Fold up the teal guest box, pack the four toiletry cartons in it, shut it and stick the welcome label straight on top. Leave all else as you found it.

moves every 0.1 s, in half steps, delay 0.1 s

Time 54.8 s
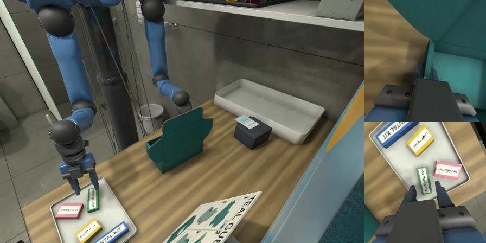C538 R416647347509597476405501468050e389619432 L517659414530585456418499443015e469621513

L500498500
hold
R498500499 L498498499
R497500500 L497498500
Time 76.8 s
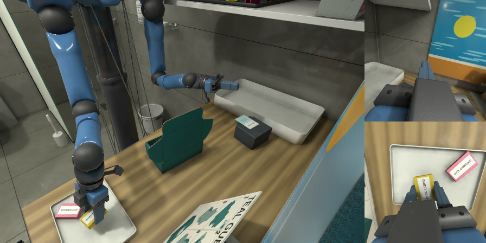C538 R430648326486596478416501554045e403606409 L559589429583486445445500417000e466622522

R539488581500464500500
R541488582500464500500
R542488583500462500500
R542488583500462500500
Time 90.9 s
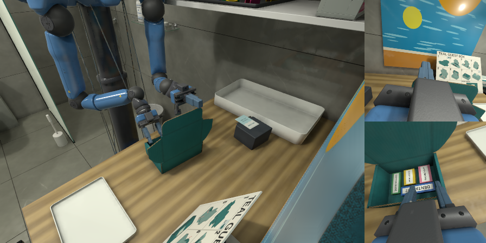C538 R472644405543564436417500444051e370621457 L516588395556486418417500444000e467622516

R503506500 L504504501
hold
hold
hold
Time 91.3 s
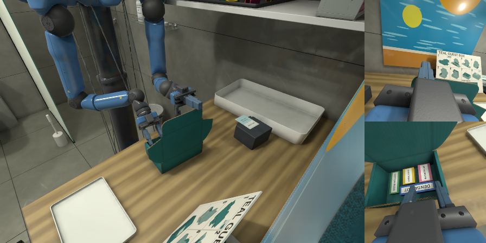C538 R473646405543564436417500444051e370621457 L517590395556486418417500444000e467622517

hold
hold
L500498500
R500498500
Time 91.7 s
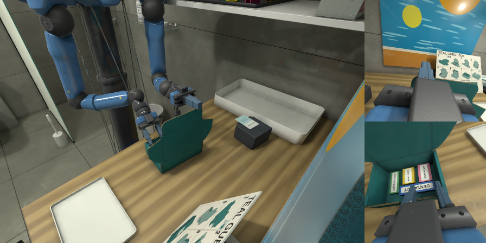C538 R472646405543564436417500444051e370621457 L516590395556486418417500444000e467622517

hold
hold
hold
L495508506
L491516513498500499500
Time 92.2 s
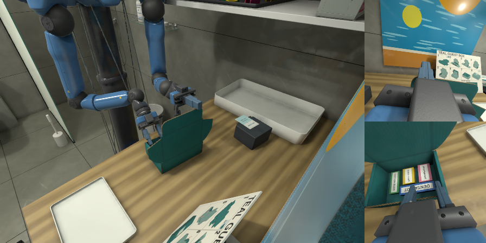C538 R472646405543564436417500444051e370621457 L516589395556486418417500444000e467622517

R500500500 L486512525491500495500
L480510533485498490500
L479516534483498489500
L483520533483500489500
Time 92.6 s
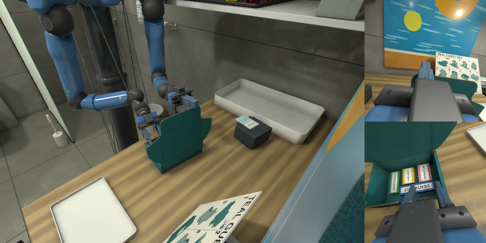C538 R472646405543564436417500444051e370621457 L513591400555478420418500443000e465622523

L484526528487500491500
L487534518494500495500
L497542510503500503500
L503546503518500513500
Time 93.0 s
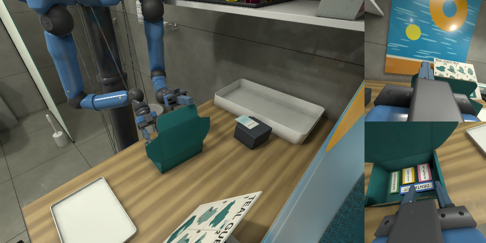C538 R472645406543564436417500444051e370621457 L508592406553464423418500443000e464622529

L504538501527500518500
L500546503530500520500
L499562504532500522500
L503566497532500522500
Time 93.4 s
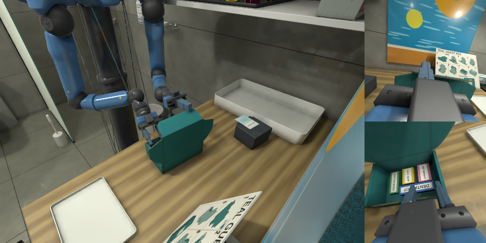C538 R472646405543564436417500444051e370621457 L508601407556482419418499443000e464622533

L509558487531500519500
L509536487521502513500
L504516493
hold
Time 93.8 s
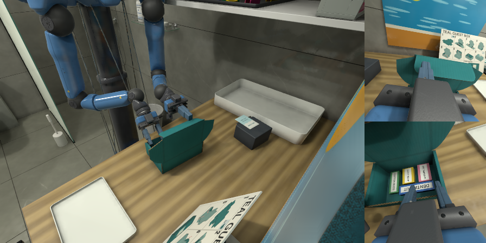C538 R472646405543564436417500444051e370621457 L509612406556506417417500444000e464622531

L500498500503498503500
L500476506512498508500
R497496500 L501450511523500517500
R480472499505500504500 L518440516530500520500
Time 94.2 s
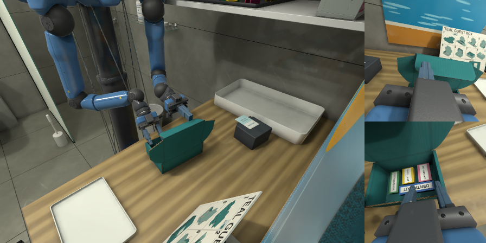C538 R472646405543564436417500444051e370621457 L509610406557511418418500443000e464622530

R461444493510500506540 L541438519530500520540
R457444476512500508540 L552458529530502520540
R461460456515500510540 L553486543530502520540
R468478436517498511540 L553500548530500520540
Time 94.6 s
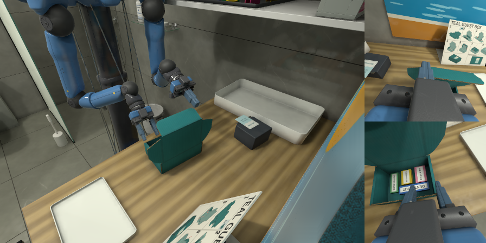C538 R465637403541570441417500444051e369621459 L517598411552538424417500444000e467622518

R471490423517498514531 L553502548530498520540
R474494417517500514500 L552514541530498520540
R472496416518500513500 L548530533530496520540
R472498416518500513500 L543550524529494522540
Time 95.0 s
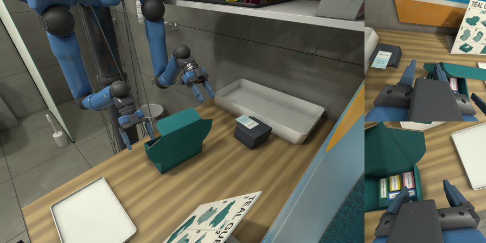C538 R459633387534580451418500443091e380622456 L528599421545561435417500444054e474620507

R474496417518498513500 L538564514529492522500
R481496418518498513500 L536570513527490521500
R491498418515500513500 L536572513527490521500
R511502423514500512500 L537572506527490521500
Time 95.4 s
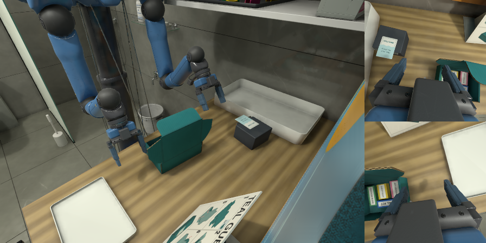C538 R453633368527589464419501441094e393620442 L538613425536580452421499439094e481618501

R528504427512500510500 L539568497524490518500
R523502454 L541564477521492515500
R509500487502500501500 L542558460517494511500
L526534470509498508500
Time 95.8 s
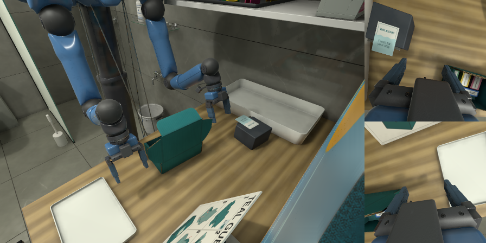C538 R457633353520594472419500441094e403615427 L547629424526592471425500434094e488614494

hold
L499496502498500499500
hold
hold
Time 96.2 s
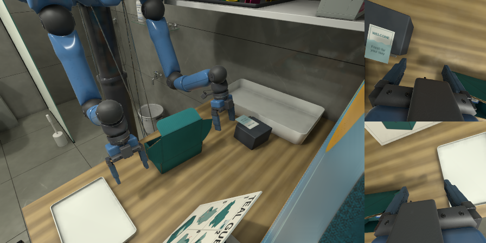C538 R457633353520594472419500441094e403615426 L550633420523594475426500433094e492612490

R501500498
R503500497 L501502498
R503500497 L503502497
hold
